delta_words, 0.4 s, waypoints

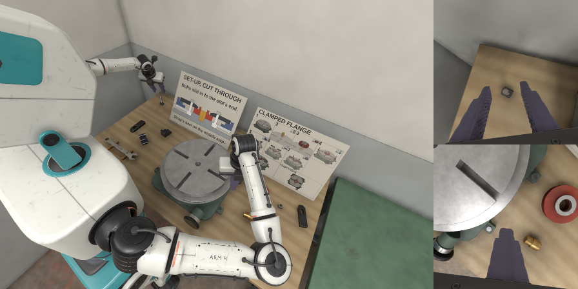R 103 700 370, -1 100 0, 100 1 0, 0. L -317 750 1042, 6 91 40, 99 0 -16, 48. Base. Camera 862, 4 77 64, 100 -6 0

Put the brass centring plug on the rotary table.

R right 15 down 15 near 10 tipaway 4 ccw 11 tipleft 6 open 40 L left 1 away 1 B500500500
